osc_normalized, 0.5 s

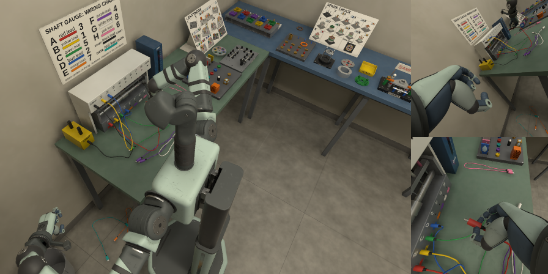R 464 -406 1027, 66 16 -73, -38 -77 -51, 3, tips 13 28 90, 15 48 91, 6 38 53, -9 36 47. L 392 302 1100, 5 -41 -91, -67 67 -33, 14, tips 14 -21 90, 14 -58 92, 5 -37 62, -8 -34 56. Base. Camera -157 462 2106, 19 -59 -79, -91 -40 8

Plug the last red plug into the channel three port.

[0.529, 0.274, 0.265, 0.257, -0.083, 0.368, 1.00, 0.000, 0.000, 0.000, 0.000, 0.000, 0.000, 0.000, 0.000, 0.000, 0.000, 0.000, 0.000, 0.000, 0.000, 0.000, 0.000, 0.000, 0.000, 0.67, 0.000, 0.000, 0.000, 0.000, 0.000, 0.000, 0.000, 0.000, 0.000, 0.000, 0.000, 0.000, 0.000, 0.000, 0.000]
